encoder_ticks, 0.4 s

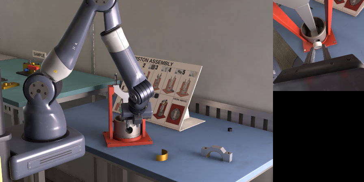R joints 48 39 114 55 54 -147, 368 -123 100, 38 56 -74, 82 -57 0, 27. Torso joints 523. Base. Camera -734 -1214 624, 69 68 -25, 70 -72 0
2594,2496,3345,2668,2662,374,27,523,0,0,2048

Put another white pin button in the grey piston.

2609,2531,3329,2695,2678,337,1,523,0,0,2048
